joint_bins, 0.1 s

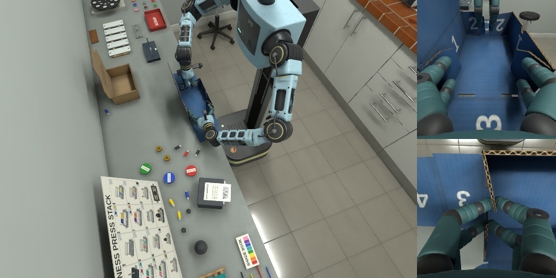R joints 49 37 -76 110 56 -89 -23, 386 -101 906, 1 0 -100, -4 100 0, 0, tips 18 4 126, 19 17 129, -19 6 126, -19 -7 125. L joints 26 54 -66 88 145 -49 -24, 382 98 902, 1 -95 -31, -100 -1 0, 94, tips 18 54 130, 19 -55 131, -19 -55 131, -19 55 131. Torso joints 806. Base. Camera 547 744 1883, -14 -43 -89, -94 34 -2

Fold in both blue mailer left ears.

128 128 128 128 128 128 128 0 128 128 128 128 128 128 128 128 128 128 128 128 128 128 128 128 128 128 128 195 128 128 128 128 128 128 128 128 128 128 128 128 128 128 128 128
